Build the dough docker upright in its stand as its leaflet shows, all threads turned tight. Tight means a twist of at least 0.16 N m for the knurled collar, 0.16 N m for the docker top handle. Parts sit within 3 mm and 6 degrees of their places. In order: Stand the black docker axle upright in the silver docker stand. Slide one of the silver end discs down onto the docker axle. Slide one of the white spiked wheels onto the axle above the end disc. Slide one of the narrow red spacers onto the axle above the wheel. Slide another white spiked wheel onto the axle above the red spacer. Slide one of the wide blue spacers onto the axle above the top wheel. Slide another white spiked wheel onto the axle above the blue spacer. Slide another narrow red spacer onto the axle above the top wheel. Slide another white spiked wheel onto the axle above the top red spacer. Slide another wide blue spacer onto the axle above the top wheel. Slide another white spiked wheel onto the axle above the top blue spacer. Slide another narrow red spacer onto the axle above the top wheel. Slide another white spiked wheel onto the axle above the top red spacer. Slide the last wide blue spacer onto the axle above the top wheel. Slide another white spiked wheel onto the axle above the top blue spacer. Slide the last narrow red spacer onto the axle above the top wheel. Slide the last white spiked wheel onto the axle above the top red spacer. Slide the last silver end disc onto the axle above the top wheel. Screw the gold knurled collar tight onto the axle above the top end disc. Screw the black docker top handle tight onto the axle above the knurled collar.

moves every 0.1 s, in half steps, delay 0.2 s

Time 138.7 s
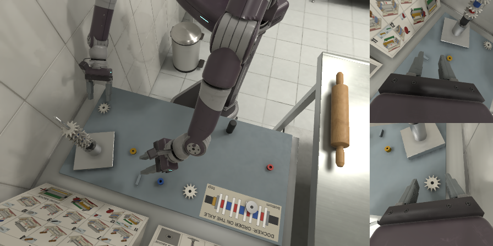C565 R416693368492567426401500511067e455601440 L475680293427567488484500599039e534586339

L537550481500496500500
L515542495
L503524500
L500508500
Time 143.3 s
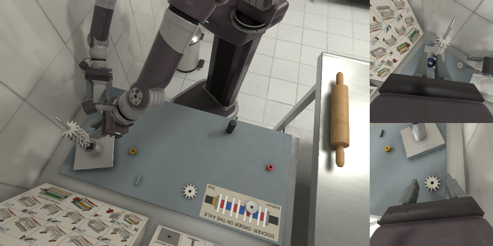C565 R416693368492567426401500511067e456601440 L437636312426567491488500599022e518554358

L445446524
L453468512
L461486503
L479494500
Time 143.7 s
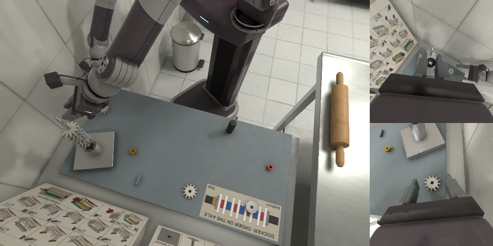C565 R416693368492567426401500511067e456601440 L425623318426567493490500599022e512549361

hold
hold
hold
hold
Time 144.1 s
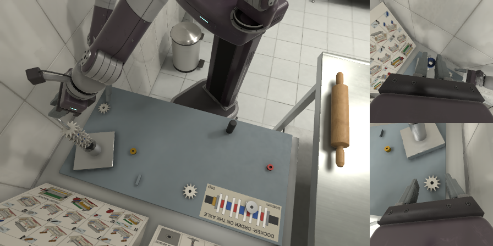C565 R416693368492567426401500511067e456601440 L421623318426567492490500599022e511550361

hold
R502514488500498500500 L488500498
R504530477500496500500 L476502498
R503534479 L473504498
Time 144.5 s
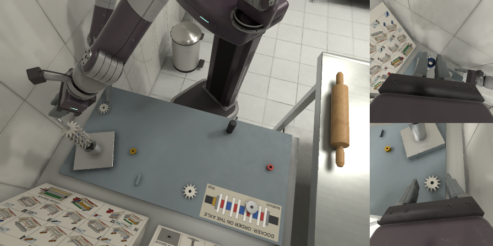C565 R417694367493567426401500510067e455603439 L420623318426567493490500600022e510550361

R503532487500498500500 L476506498
R502522494e494522492 L483506499
R502514501e492512494 L492508501
R503510503e495510496 L499512502e494510498
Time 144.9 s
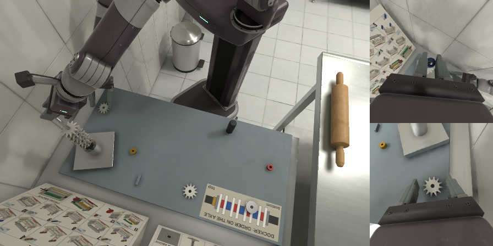C565 R417702363494567426400500508067e454610436 L414625317426567493490500600022e506554359

R502504501499500502465 L502516501
L502522501
L502526501
L502522501
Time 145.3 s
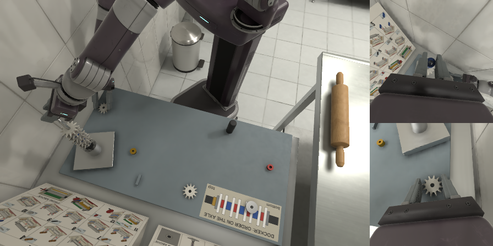C565 R417703364494567426400500508034e454611436 L413629317426567493490500599022e505557359

R502498501 L503522503
L503518503
L502512501
L503508503
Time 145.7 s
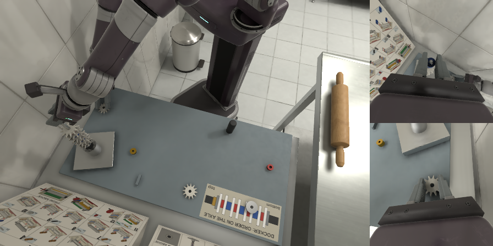C565 R417703364494567426400500508034e454611436 L413634317426567493490500600022e504560358

L503502503
hold
hold
hold
hold
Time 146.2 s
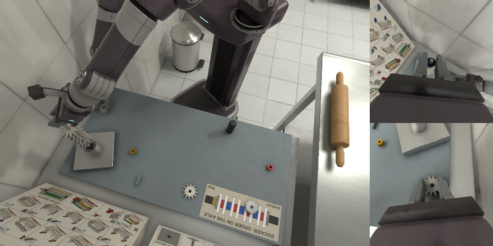C565 R417703364494567426400500508034e454611436 L413635317426567492490500599022e504561358

hold
R503498500
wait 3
L502524501
L502550501
L502552501
L502538501500500500513
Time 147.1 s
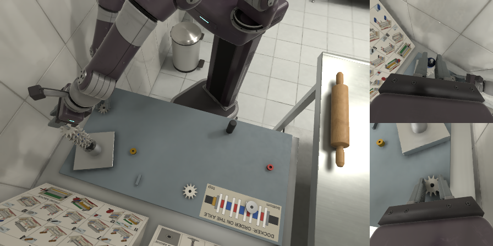C565 R417703363494567426400500508034e454611436 L413639317426567493490500600022e503565357

L503520503
hold
hold
R502494501 L506496502
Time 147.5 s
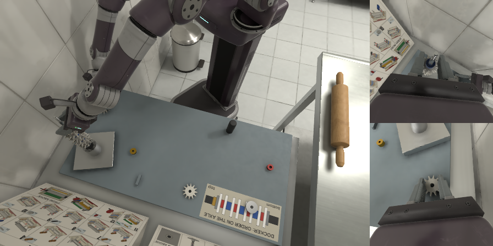C565 R417703363494567426400500508034e454611436 L413646317426567493490500600035e502569357

R502472501 L530490505e520490504
R502446501 L560482506e541476511
R504422498500502500500 L584480506500498500500
R506406492 L598488505500494500504
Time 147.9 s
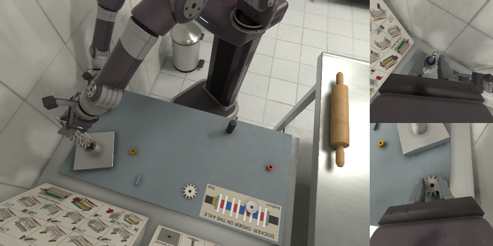C565 R417699363494567426400500508034e454605436 L418645317426567493490500600035e507566358

R506400487501504498500 L602506497500488500500
R504396483501504498500 L601522492500484500500
R506396481500504500500 L601530492501482498500
R506396481500506500500 L603530490501482498500
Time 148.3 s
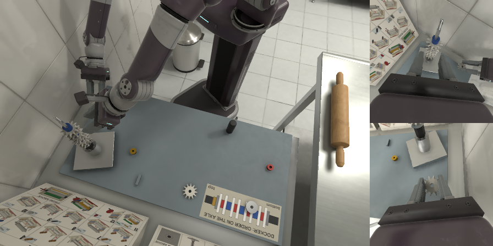C565 R417679361491567426401500511034e457586436 L439645317426566487483500599039e521561362

R506396481500506500500 L604528491500482500500
R506396481500504500500e508458499 L604528491500482500500e545498506
R506396481500504500500e516480509 L603528490500482497500e535490496
R506394484500506500500e521486512 L603528490500482497500e532490490
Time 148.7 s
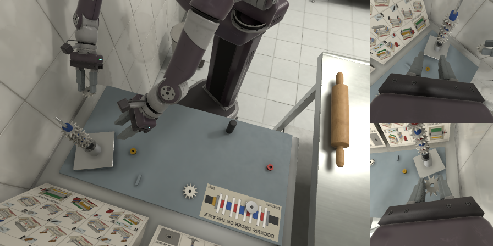C565 R418656357488567426401500516034e462570437 L462651315429566477470500595039e533561365

R506394484500506500500e521488515 L603528490500482500500e533492486
R506394481500506500500e519492511 L603528490500480500500e532494478
R508396475502510501500e515494507 L603528490500480497500e532496475
R509402465502512501500e516494503 L606528490500480497500e537500471
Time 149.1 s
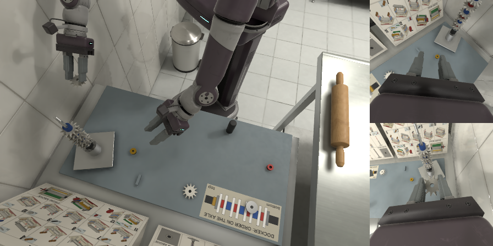C565 R419634353486567427402500519034e470565442 L484657312432566468457500590039e540559362

R515432445500518500500e510496495 L606528490500482500500e543508474
R518464426500524500500e508498481 L606528490500482500500e548514480
R514504422500522500500 L606530490500480497500
R507532430499518502500 L603530490500480497500
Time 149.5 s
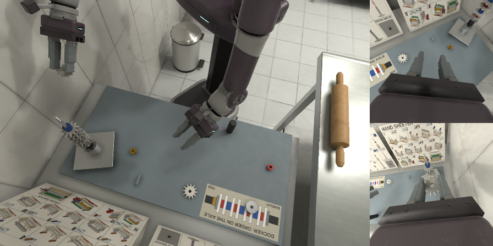C565 R422617343477567429405500531033e475564437 L507664310437566459445500584039e550561356

R498528443497512500500 L603528490500480500500
R491512458 L607526494500480500500
R493502481 L607526494498482499500
L606526493498482499500
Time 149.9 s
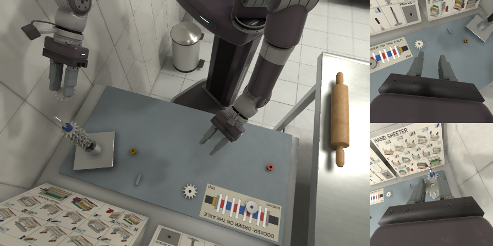C565 R422621328470567433409500541033e472569425 L529670307444567451433499575039e563566354

L607526491498480499500
L606526493500480497500
L606528493501480498500
L607528491501480498500
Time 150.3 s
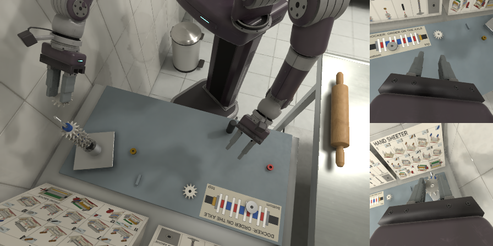C565 R422622326470567432409500541033e472569425 L552676305451566443424500565039e577572354

L606526493500480497500
L605526494500480497500
L596530495501482498500
L582534496500484500500
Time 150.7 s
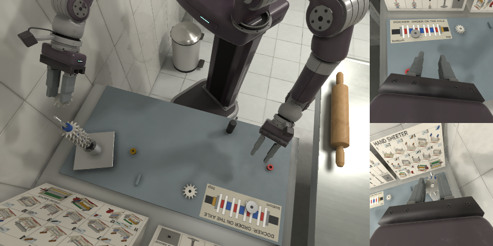C565 R422622326470567432409500541033e472569425 L578684302461567436415500552039e590579355

L552536497
L524534499500496497500
L509522502
L503508503
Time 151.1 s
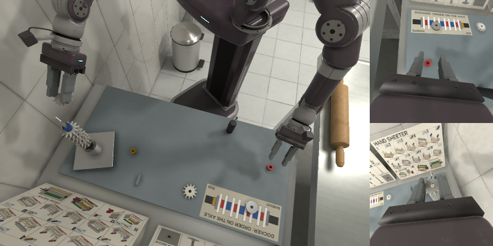C565 R422622326469567432409500541033e472569425 L589691301465566434411499546039e597587356

L500502503500498500500
hold
hold
hold
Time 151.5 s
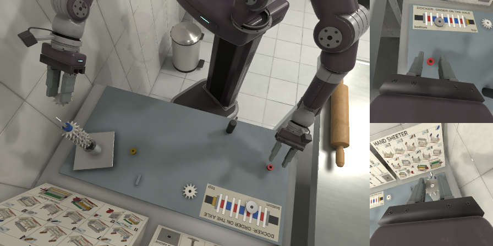C565 R421622326469567432409500541033e472569425 L590693301466567434411500545039e597589356

hold
hold
R498498506 L499496502
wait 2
L500498503
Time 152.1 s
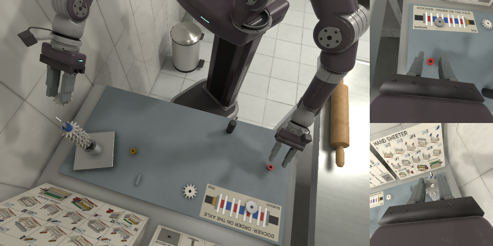C565 R421622326469567432409500541033e472569425 L590693301466567434411500545039e597588355

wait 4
R491498482 L494516495
R483498462e481514460 L488532487
R479504456e479512456 L488534487
R481506460e481516460 L492530494
R486506473e488516471 L497524500
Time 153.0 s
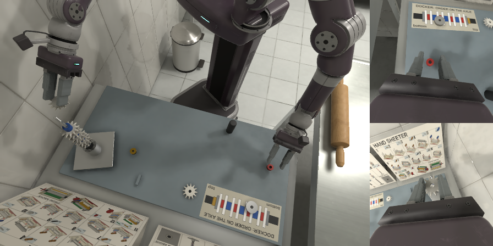C565 R419622321470567432409500541033e469571418 L588698299466567434411500545039e595594353

R493506486499500502500e494512482 L500516503
R498512496e498508490 L502510504
R500518500e500508494 L500506503500500500480
R500522503e500510497
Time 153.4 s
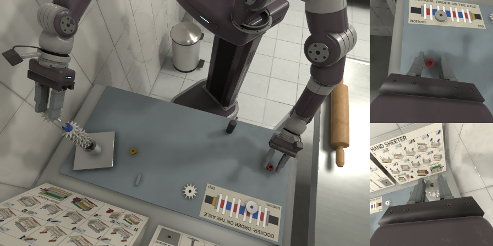C565 R416624315469567433409500541033e466574414 L587703298466567434411500545039e595599353

R500524503e501514498
R500522503e500512497 L500498503
R502520504
R502518504
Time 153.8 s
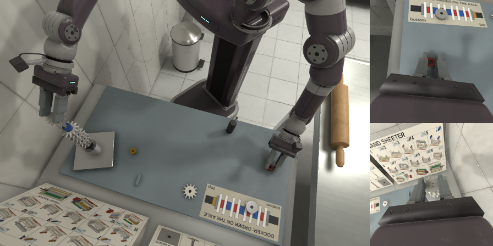C565 R416630314469567432409500541033e466577413 L587704298466567434411500545022e595599353

R500514503
hold
R499500504
hold
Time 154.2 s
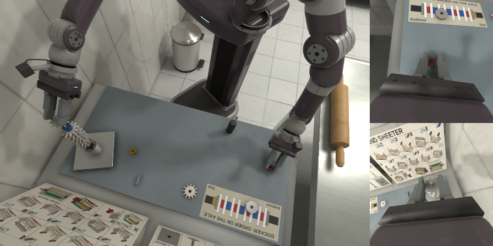C565 R416634314469567432409500541033e466578413 L588704299466567434411500545022e595599353

hold
R502516504
R502532504
R500532503e498512493 Le500504500
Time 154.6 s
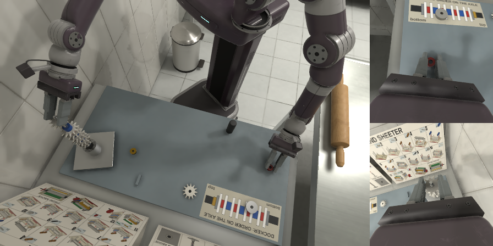C565 R416635315469567432409500541033e466579413 L588704299466567434411500545022e595599353

R500522503500500500534
R502512504
hold
hold
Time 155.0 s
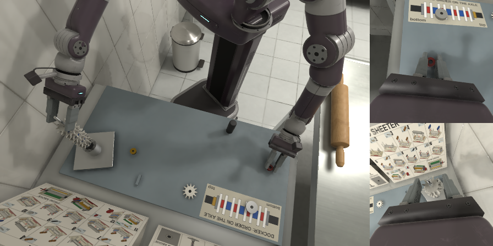C565 R416641315469567433409500541067e465581412 L587704299466567434411500546022e595599353

R502496507 L500492503
R509492526 L499470502
R520486551 L493446502
R530478570 L467432501500504500500
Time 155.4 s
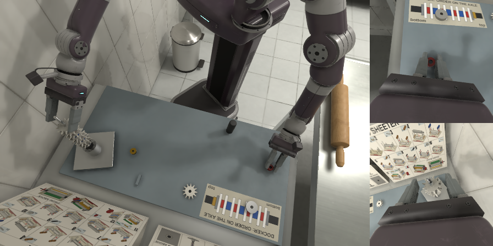C565 R417641317469567433409500541067e466579414 L587702298466567434411500545022e595597353

R535478582 L438430499500510500500
R533486588 L413440497500514500500
R528494584 L402452495499516502500
R521498571 L396454496499518502500
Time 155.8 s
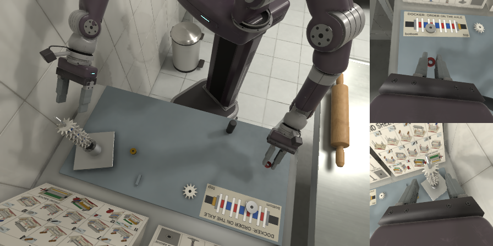C565 R424637333469567432409500541067e473568427 L576688298463567436413500550022e587582352

R517500557 L395454497500518500500
R508502533 L396456496500518500500
R501500514 L396454496500518503500
L395454497500516503500
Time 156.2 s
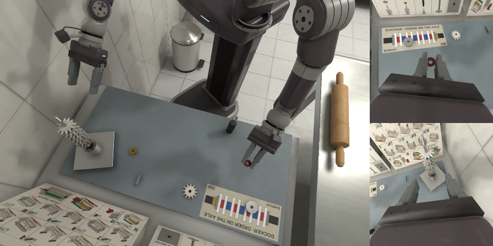C565 R428637345469567432409500541067e477566437 L553678297456567441420501560022e573573351

L395454497499516502500
R500498503 L396454499499518502500
L398454497499518502500
L396454499500518503500
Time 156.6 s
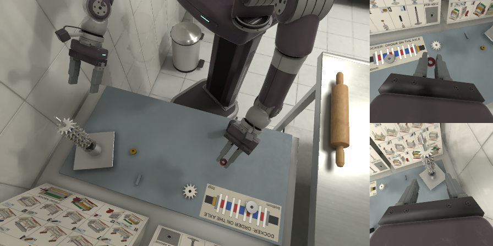C565 R428637345469567433409500541067e477566437 L530669296449567447428501569022e560565352

L398454503502518501500
L397452504499518502500
L396452509499518502500
L397452513502518501500
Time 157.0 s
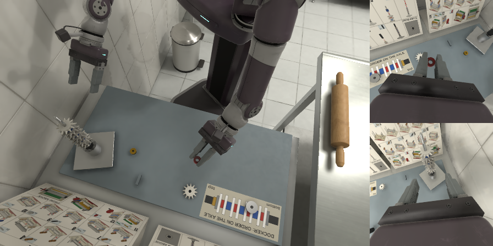C565 R428637345469567433409500541067e477566437 L508659295442567453437500578022e548559353

L399452517502520501500
L400452522499520502500
L400454525499520502500
L400452531499522502500
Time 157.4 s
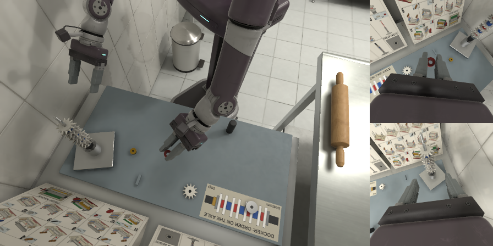C565 R428637345469567433409500541067e477566437 L486649298437567462449500586022e539553356

L402452535500522500500
L404454536500522500500
L402454538502522501500
L404452539500522503500
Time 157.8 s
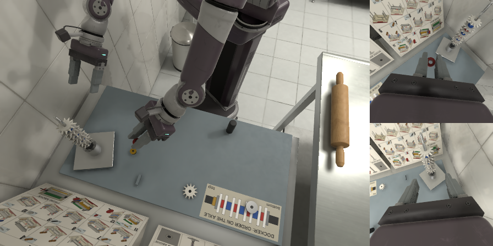C565 R428637345469567433409500541067e477566437 L464640305432567472463501593022e530548358

L407454539499522502500
L405452540500522500500
L407454539500522500500
L411460534500520503500
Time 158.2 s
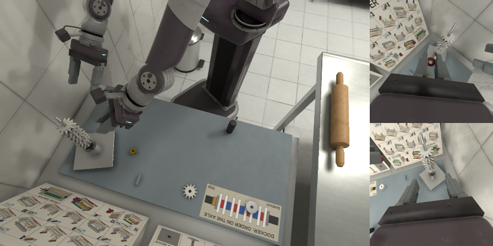C565 R428637345469567433409500541067e477566437 L443630313428567484478500598022e520544360

L419466528500516503500
L435478515500510500500
L452490504
L473494501
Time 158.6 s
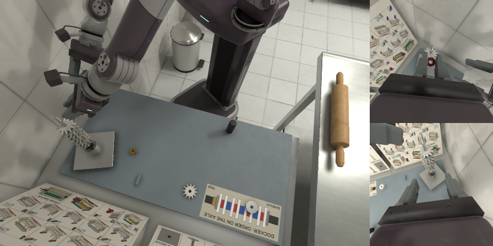C565 R428637345469567433409500541067e478566437 L425623318427567492490500599022e511545360

hold
hold
hold
hold
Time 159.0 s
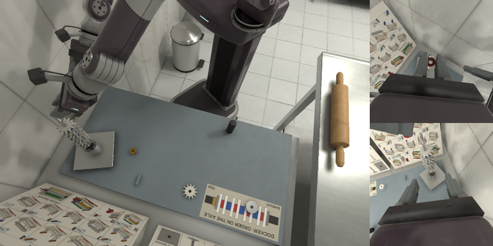C565 R428637345469567433409500541067e478566437 L422623318426567493490500599022e510546360

hold
hold
hold
L503498503
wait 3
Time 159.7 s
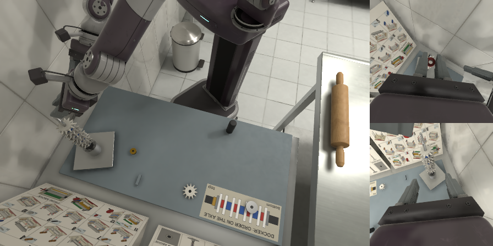C565 R428637345469567433409500541067e478566437 L422623318426567493490500599022e510546360

L487500500
L474502499
L472506499
L474506499
L483506499
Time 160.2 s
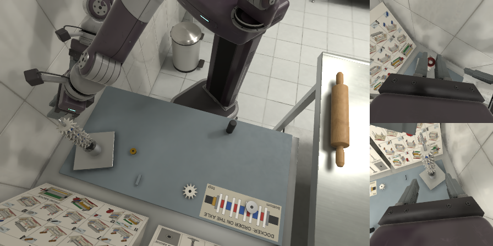C565 R428637345469567433409500541067e478566437 L418624318426567493490500600022e507549359

L490508499
L496512502
L500518503
L500522503
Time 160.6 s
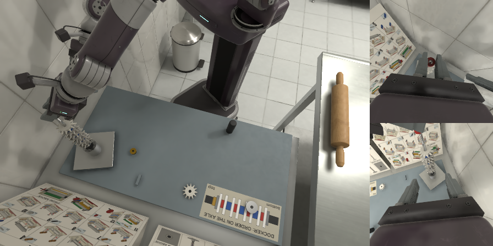C565 R428637345469567433409500541067e478566437 L414626317426567493490500599022e504552358

L502524501
L503524503
L503520503
L502518504
